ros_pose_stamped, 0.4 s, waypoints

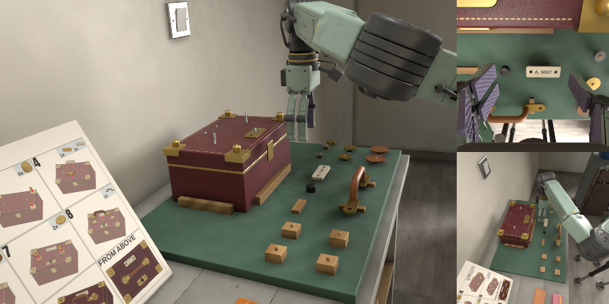R 641 -7 940, 1 1 -100, 4 -100 -1, 89. Camera 333 851 1223, 48 -81 -34, -87 -48 -8
pose: {position: {x: 0.6411, y: -0.0073, z: 0.9403}, orientation: {x: -1.000, y: -0.019, z: -0.006, w: 0.003}}
gripper: {position: 0.0892}

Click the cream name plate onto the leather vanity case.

pose: {position: {x: 0.6102, y: -0.0309, z: 0.8668}, orientation: {x: -1.000, y: -0.019, z: -0.002, w: 0.001}}
